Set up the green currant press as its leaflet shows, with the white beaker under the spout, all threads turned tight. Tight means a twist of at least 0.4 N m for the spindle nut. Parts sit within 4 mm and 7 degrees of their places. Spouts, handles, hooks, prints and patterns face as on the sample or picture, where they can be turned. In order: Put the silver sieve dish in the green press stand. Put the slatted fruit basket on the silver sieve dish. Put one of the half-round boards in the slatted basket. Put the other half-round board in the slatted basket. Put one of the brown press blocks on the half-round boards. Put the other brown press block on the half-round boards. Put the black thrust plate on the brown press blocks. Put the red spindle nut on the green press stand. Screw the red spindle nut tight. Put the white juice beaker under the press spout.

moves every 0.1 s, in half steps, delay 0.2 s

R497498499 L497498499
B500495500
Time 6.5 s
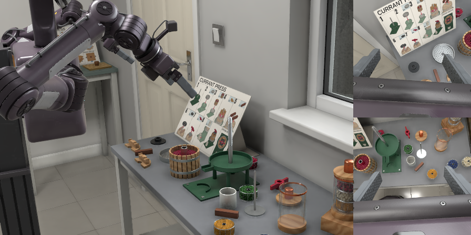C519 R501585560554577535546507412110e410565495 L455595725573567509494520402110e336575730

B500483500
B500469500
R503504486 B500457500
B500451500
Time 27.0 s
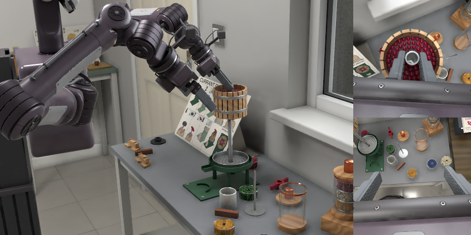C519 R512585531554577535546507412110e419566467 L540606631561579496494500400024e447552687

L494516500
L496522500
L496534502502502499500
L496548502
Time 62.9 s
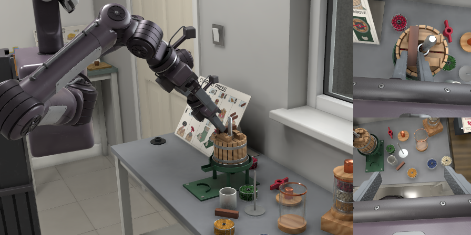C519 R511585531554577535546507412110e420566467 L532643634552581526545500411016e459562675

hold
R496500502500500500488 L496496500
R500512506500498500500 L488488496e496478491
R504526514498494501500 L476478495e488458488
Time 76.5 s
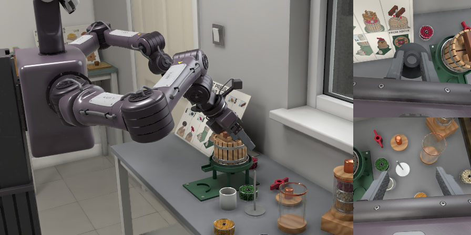C519 R542628564557580518532499405082e481577482 L519630666563576514521501402028e426570711

L552474411499522498500e560482451
L549482415499520498500e555490451
L541494427499518498500
L533500443499514498500
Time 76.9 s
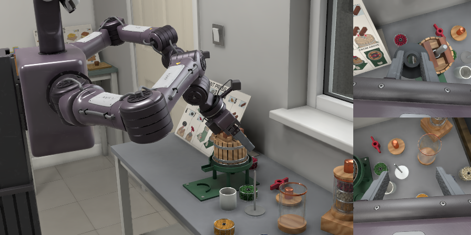C519 R543628563559579517527500404082e481577481 L531624645564577503504501400028e440565700

L521504463500508500500
L510506478
L502502490
L497498499499500498500
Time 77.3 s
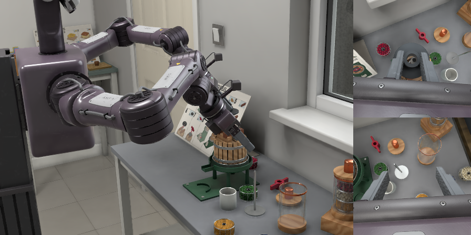C519 R543628563559579517527500404082e481577481 L539624633564577497494501400028e449565692

hold
hold
hold
hold
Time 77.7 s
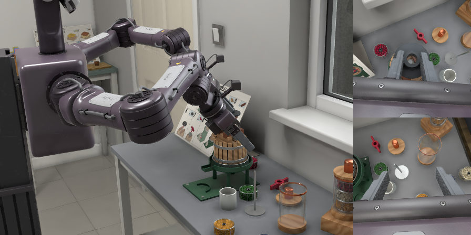C519 R542628563559579517527500404082e481577481 L540625631564577496493501400028e450565691

L497498503
R497498503 L495496504
hold
hold
hold
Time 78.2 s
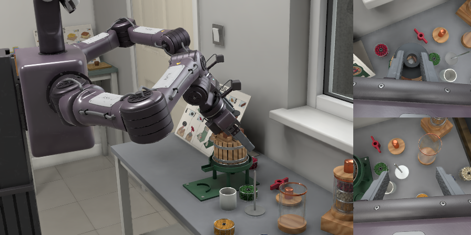C519 R543628563559579517527500404082e481577481 L540625631564577496493501400028e449566692

L496506502
L496514502498500501500
L496518502
L496518502
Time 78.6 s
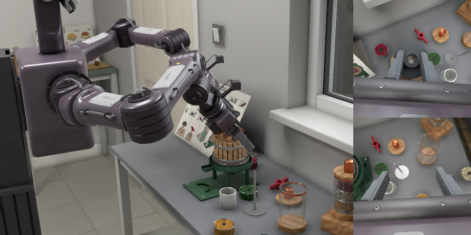C519 R543628563559579517527500404082e481577481 L540626631564577496493501400028e449566692

L496524502
L496528502
L496530502
L496528502
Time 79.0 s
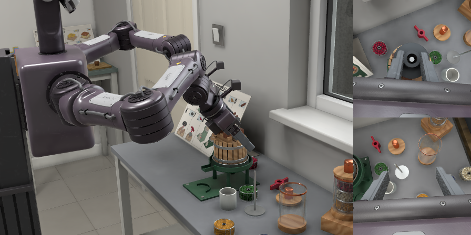C519 R543628563559579517527500404082e481577481 L540632631564577496493500400028e450568692

L496520502
L496512502
hold
hold
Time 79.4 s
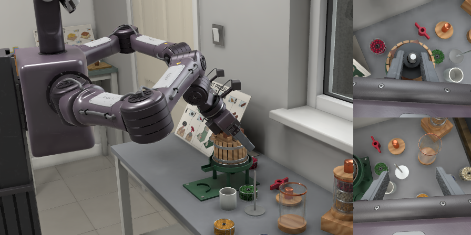C519 R543628563559579517527500404082e481577481 L540638631564577496493500400028e450572692

L496500502
hold
L496500502500500500522
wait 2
L498500501
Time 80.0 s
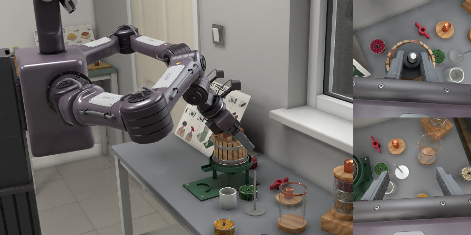C519 R542628563559579517527500404082e481577481 L540638631564577496493500400028e450572693

hold
hold
R497500503499500498476 L496496500
R503506512500498500500 L486488502
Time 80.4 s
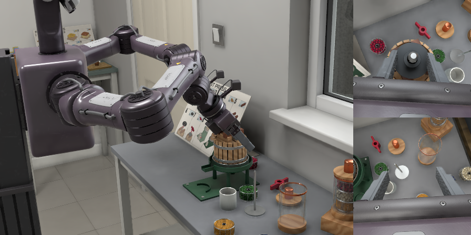C519 R543628563559579517527500404082e481577481 L540638631564577496493500400050e450572692

R512516523498496501500 L474478504
R521530541498492501500 L456466508500498500500
R533544558499488503500 L441452514e471474523
R538554566497486503500 L432446530499494503500e460470529
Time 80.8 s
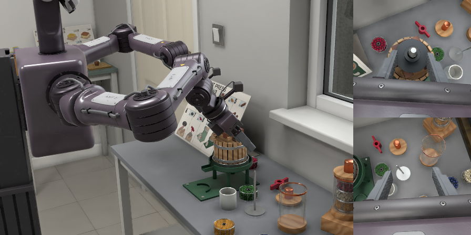C519 R545631567559579517529499404062e483577483 L536635631564577496494500400050e449571694

R541556572499484503500 L431448548499488503500e453472533
R541558574499484503500 L434458566499484503500
R543558571498484501500 L438472580500482504500
R543560571500484500500 L444486590500482504500e432490539
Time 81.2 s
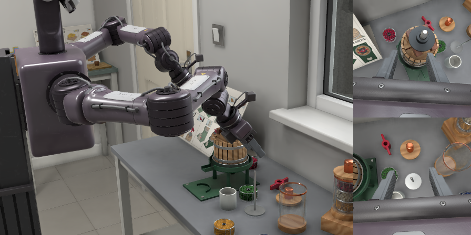C519 R554643582554581523540499408058e493579494 L522624639564577500500499400050e440565701

R543562571501484502500 L450498594501480502500e426486535
R542562569501486502500 L452506593501480502500
R543562567500486500500 L454510593501482502500
R541562563500484500500 L460514590501482502500
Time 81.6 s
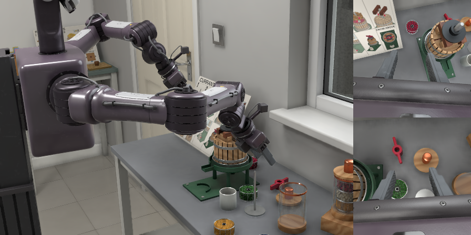C519 R564658597549582528550499413058e501584508 L511622659561578509515499401050e424562709

R537562558500484500500 L464518584501482502500
R530554546500484500500 L470518569500482500500
R522544532502486499500 L475514554500484500500
R514532518502490499500 L482508536502488499500
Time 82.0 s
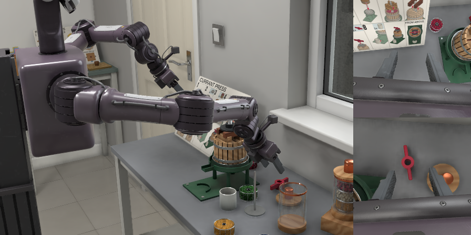C519 R573672611545583533560499420058e506591523 L502626679559579517528499404050e409568716

R508522508500494500500 L489506520502492499500
R503510501500496500500 L493502509
L496498502500498500500
hold
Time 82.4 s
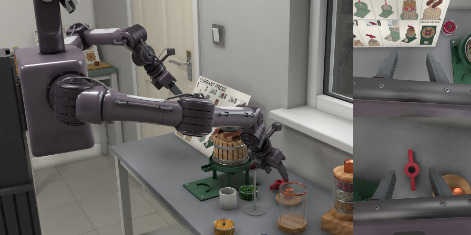C519 R576678615543583536565499424058e506595531 L499628686558579521535500406050e403572718

hold
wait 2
L498498496
L500498496
R498498496
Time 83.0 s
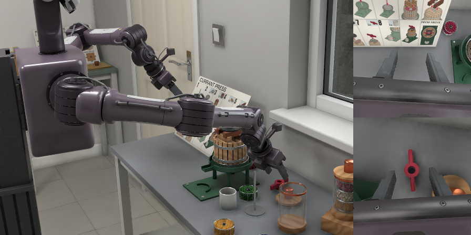C519 R576679615543583536566499425058e506595531 L499628686557579522536500407050e402572718

hold
hold
hold
R502512504
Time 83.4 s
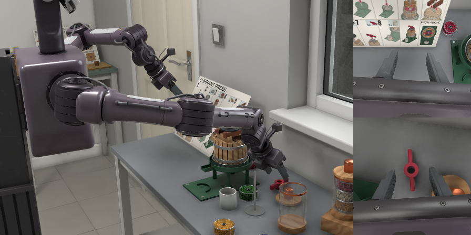C519 R576679615543583536566499424058e506595531 L499628686557579522536500407050e403572718

R506528508501500502500
R507538512
R509538511
R507528506
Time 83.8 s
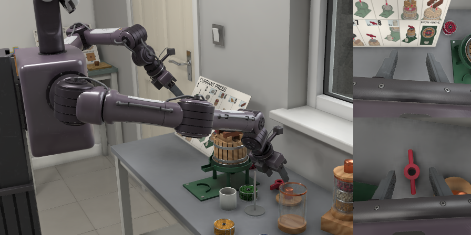C519 R577683617542583537566500424058e506597533 L499628686558579522536500407050e403572718

R503518501502500499500
R500506500
R497502499
hold
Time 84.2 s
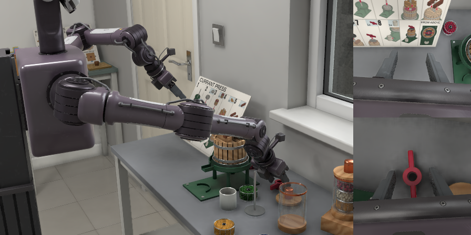C519 R579689618542583537566501425058e506601538 L499628686557579522536500407050e403572718

R499498498500500500462
hold
hold
hold
hold
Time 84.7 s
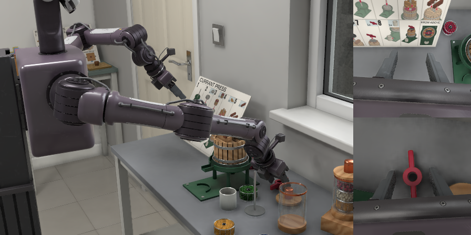C519 R579689619542583537566501425058e506601539 L499628686558579522536500407050e403572718

hold
hold
hold
R497490497
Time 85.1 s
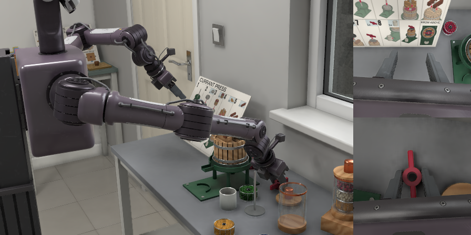C519 R579689619542583537566501425032e506601539 L499628686558579522536500407050e403572718

R497476497
R494450496
R486424493e509456479 L497498497
R476408488500498500500 Le504492498
R464402487500496500500
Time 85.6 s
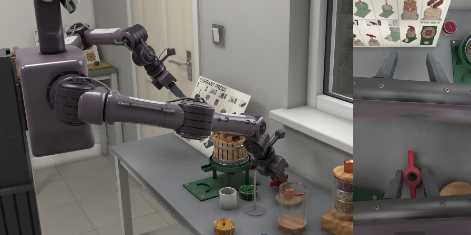C519 R579684618542583537566500425032e506598536 L499628686557579522536500407050e403572718

R457400490500496500500
R451404492
R446404501500496500500
R442406507
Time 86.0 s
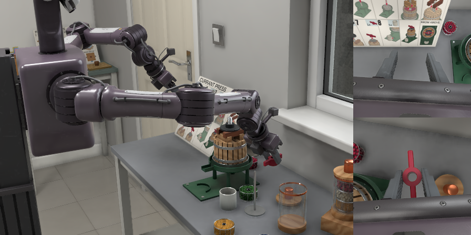C519 R572663616542583538567500426032e506586526 L499628686558579522536500407050e403571718

R440408516501496502500
R440412527501494502500
R439420536
R439430547500496500500
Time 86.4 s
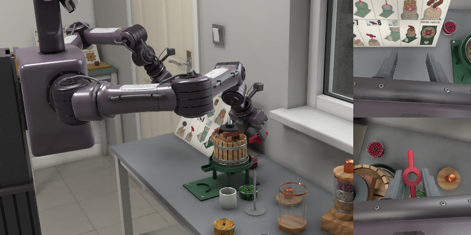C519 R560643617540583539569500428032e505578521 L499628686558579522536500407050e403571718

R440446549
R447464544500498500500
R459482532500498500500
R471494519
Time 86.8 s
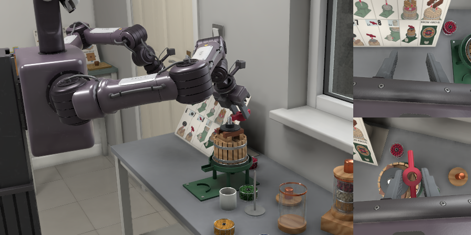C519 R548629626539583540571500430032e505571526 L499628686557579522536500407050e403571718

R481502506
R491502499
hold
hold
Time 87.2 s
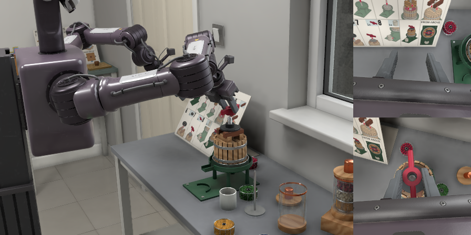C519 R540626632539583540572500430032e506569530 L499628686557579522536500407050e403571718

hold
R497500499
R497502499
R498502496
R498504496
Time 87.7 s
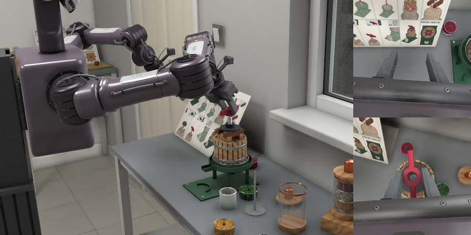C519 R540626632539583540572500431032e506570531 L499628686558579522536500407050e403571718

R498510496
R497514497
R499510498
R499506498
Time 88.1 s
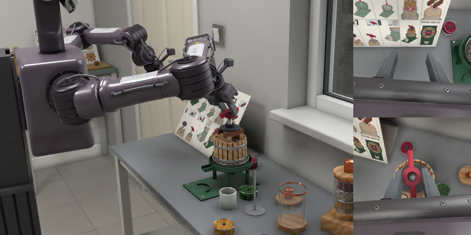C519 R540629632539583540572500430032e506571530 L499628686558579522536500407050e403571718

hold
R497500497
hold
hold
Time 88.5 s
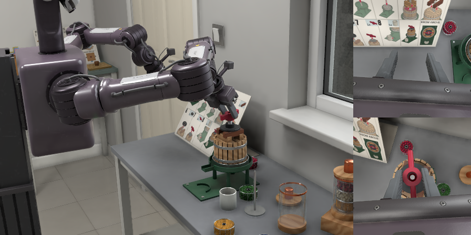C519 R540630632539583540572500430032e506572530 L499628686557579522536500407050e403571718

R497502499
R497504499
hold
hold
R499498498
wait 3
R499498498500500500540
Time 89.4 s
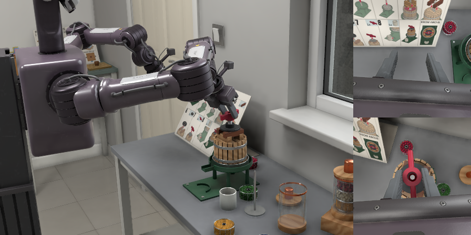C519 R540630632539583540572500430032e506572530 L499628686557579522536500407050e403571718

R499498498500500500540
R499498498500500500540
R499500498500500500540
R497500499500500500540
R497498497500500500540
R498498496500500500539
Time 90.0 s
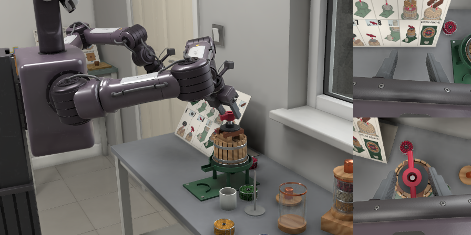C519 R540630632539583540572500430056e506572531 L499628686558579522536500407050e403571718

hold
hold
hold
hold
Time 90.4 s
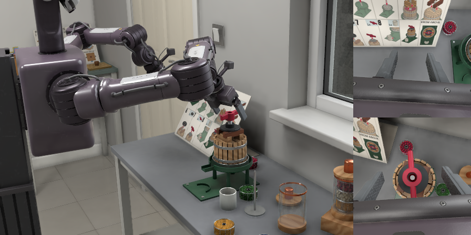C519 R540630632539583540572500430109e506572531 L499628686558579522536500407050e403571718

R508496499
R522494500
R531494496499506498500
R535496490499514498500
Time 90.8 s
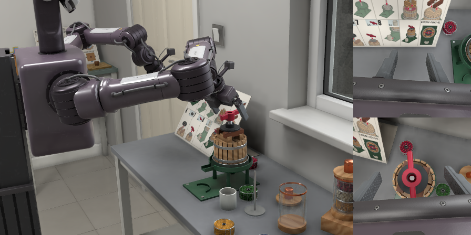C519 R541630632539583540572500430110e506572531 L499628686558579522536500407050e403571718

R541498485500518500500
R547498483500518500500
R549500467500514500500
R548500443502512499500
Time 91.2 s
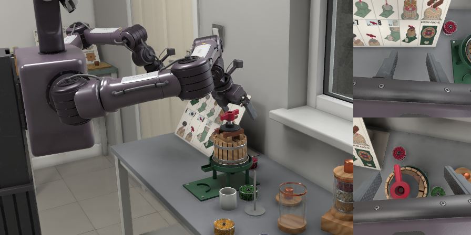C519 R549630631542583536565500424110e506571533 L499628686558579522536500407050e403571718

R526500422502508499500
R495500415500504500500
R460500430
R433500454
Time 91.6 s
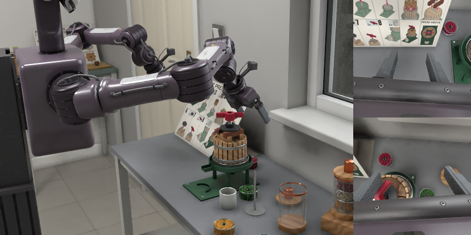C519 R558630621545583533558500419110e505572526 L499628686557579522536499407050e403571718

R422502494e495492489
R426502531
R451500559
R480500578
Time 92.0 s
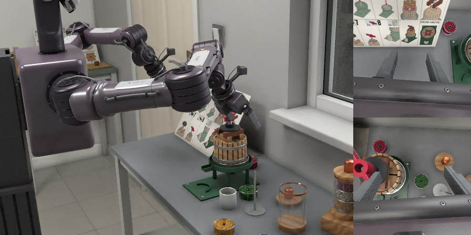C519 R548630610546583533558500418110e503572516 L499628686558579522536500407050e403571718

R514500576
R549498560
R570498523
R576500486
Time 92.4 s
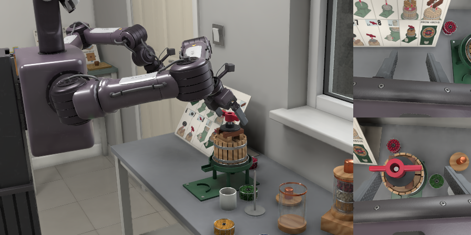C519 R542631626545583532558500419110e506571530 L499628686557579522536500407050e403571718

R563500452
R537500428
R500500418
R464500424
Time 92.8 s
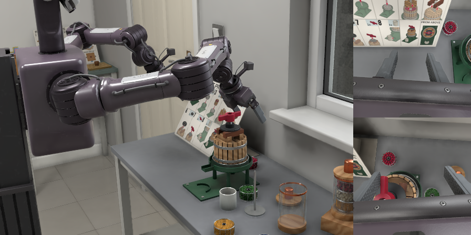C519 R557631626545583532558500419110e506572531 L499628686557579522536500407050e403571718

R437500453e486496452
R422502485
R426502524
R443500556
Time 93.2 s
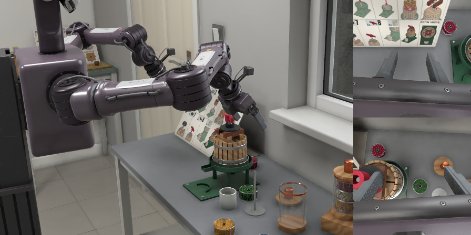C519 R551631611546583533558500418110e503572516 L499628686558579522536500407050e403571718

R474500574
R509500579
R543498562
R569498532
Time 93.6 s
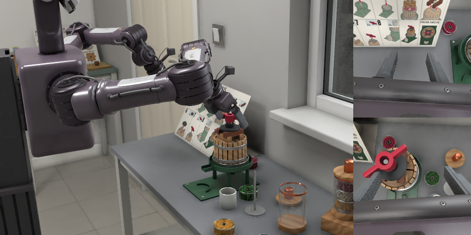C519 R540631620546583532558500418110e505571525 L499628686558579522536500407050e403571717

R575500493
R567500457
R540500429
R509498416
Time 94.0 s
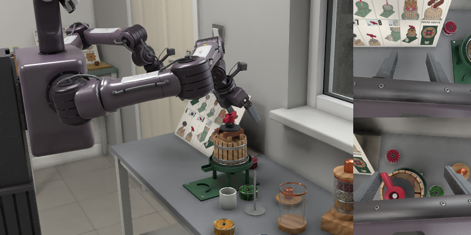C519 R553632629545583532558500419110e506572534 L499628686557579522536499407050e403571718

R471500425e487500432
R439500447e485496443
R423502482
R423502517
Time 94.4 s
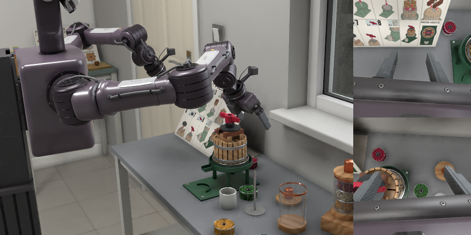C519 R556632613545583533558500418110e504573519 L499628686558579522536500407050e403571718

R443500550
R468500574
R504500578
R538500566
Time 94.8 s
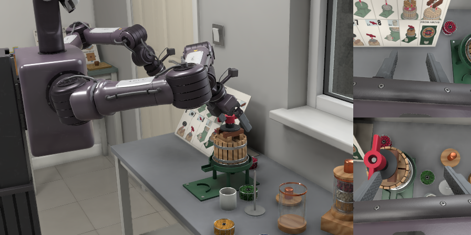C519 R542632614546583532558500418110e504572520 L499628686558579522536500407050e403571718

R565500536
R578500500
R568498461
R548498433
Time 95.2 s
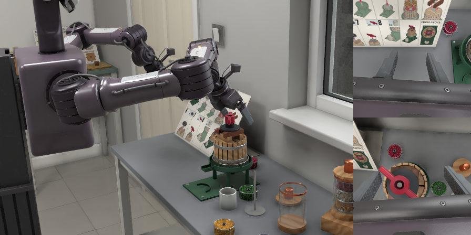C519 R548633630545583532558500419110e506572534 L499628686558579522536500407050e403570718

R511498422e490500435
R476500421
R444500443
R424502473
